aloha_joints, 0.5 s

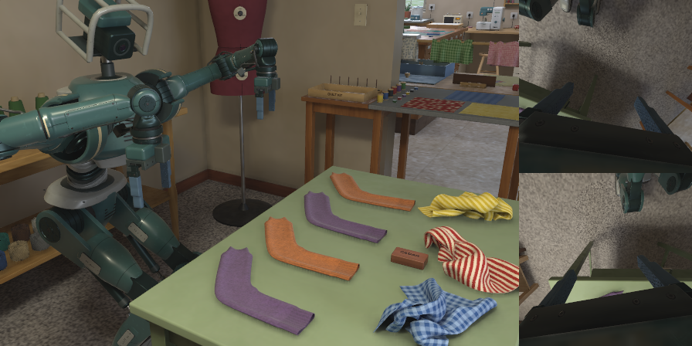R joints 139 74 -122 120 -71 97 -136, 350 -328 930, 0 0 -100, 0 100 0, 110. L joints 114 67 -91 107 -74 108 -138, 398 329 965, -1 0 -100, 0 100 0, 110. Torso joints 245. Base. Camera 927 -1224 1362, -32 88 -35, 94 33 -2
[1.992, 1.169, -1.587, 1.867, -1.291, 1.881, -2.401, 1.00, 2.429, 1.287, -2.122, 2.103, -1.240, 1.701, -2.369, 1.00, 0.245, 0.000, 0.000, 0.000]

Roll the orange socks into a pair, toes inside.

[1.991, 1.167, -1.588, 1.864, -1.291, 1.881, -2.402, 1.00, 2.427, 1.284, -2.123, 2.100, -1.239, 1.700, -2.370, 1.00, 0.245, 0.118, 0.020, -0.109]
